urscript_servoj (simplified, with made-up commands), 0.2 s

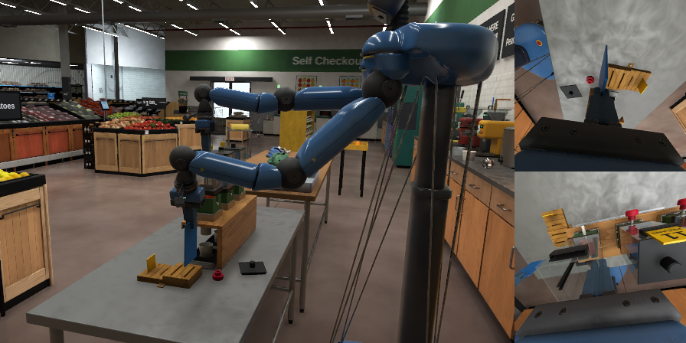R joints -18 79 20 1 -102 -161, 717 -4 438, -6 0 -100, -1 -100 0, 2. L joints 21 40 64 18 -109 -106, 623 358 256, 2 -30 -95, 100 0 1, 3. Torso joints 737. Base. Camera 149 1434 634, 24 -96 -18, -97 -25 3
right: servoj([-0.3158, 1.3792, 0.3470, 0.0158, -1.7811, -2.8172])
right: rq_move(249)
left: servoj([0.3708, 0.6991, 1.1203, 0.3075, -1.9027, -1.8519])
left: rq_move(248)
set_torso([0.737])
set_base([0.000, 0.000, 0.0000])

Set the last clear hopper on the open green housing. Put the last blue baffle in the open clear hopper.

right: servoj([-0.3174, 1.3625, 0.3835, 0.0188, -1.8008, -2.8149])
right: rq_move(255)
left: servoj([0.3711, 0.6983, 1.1226, 0.3078, -1.9040, -1.8518])
left: rq_move(254)
set_base([0.000, 0.000, 0.0003])
